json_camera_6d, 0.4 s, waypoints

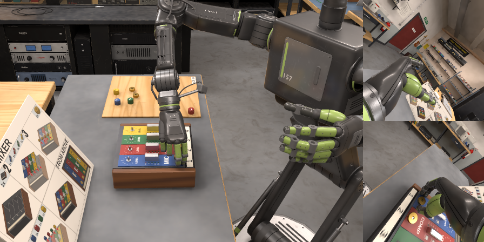R -9 102 1095, 0 82 57, 18 56 -81, 32, tips 15 23 124, 24 70 125, 7 70 125, -10 40 66, -21 39 59. L 195 -3 666, -95 -24 17, 26 -42 87, 96, tips 15 12 123, 21 -106 124, 4 -106 125, -13 -107 122, -28 -104 102. Base. Camera 782, 2 -83 -55
{"right": {"position": [-0.009, 0.102, 1.095], "rotation": [0.983, -0.102, 0.151, 0.183, 0.559, -0.809], "gripper": 0.032, "thumb": [0.015, 0.023, 0.124], "index": [0.024, 0.070, 0.125], "middle": [0.007, 0.070, 0.125], "ring": [-0.010, 0.040, 0.066], "little": [-0.021, 0.039, 0.059]}, "left": {"position": [0.195, -0.003, 0.666], "rotation": [0.142, -0.876, -0.461, 0.262, -0.415, 0.871], "gripper": 0.096, "thumb": [0.015, 0.012, 0.123], "index": [0.021, -0.106, 0.124], "middle": [0.004, -0.106, 0.125], "ring": [-0.013, -0.107, 0.122], "little": [-0.028, -0.104, 0.102]}, "base": [0.000, 0.000, 0.000]}

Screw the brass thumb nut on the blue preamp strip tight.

{"right": {"position": [-0.010, 0.101, 1.096], "rotation": [0.697, -0.400, 0.595, 0.717, 0.400, -0.570], "gripper": 0.022, "thumb": [0.015, 0.028, 0.124], "index": [0.024, 0.066, 0.125], "middle": [0.007, 0.066, 0.125], "ring": [-0.010, 0.040, 0.066], "little": [-0.021, 0.039, 0.059]}, "left": {"position": [0.194, -0.003, 0.667], "rotation": [0.142, -0.877, -0.460, 0.262, -0.415, 0.871], "gripper": 0.096, "thumb": [0.015, 0.012, 0.123], "index": [0.021, -0.106, 0.124], "middle": [0.004, -0.106, 0.125], "ring": [-0.013, -0.107, 0.122], "little": [-0.028, -0.104, 0.102]}, "base": [0.000, 0.000, 0.000]}
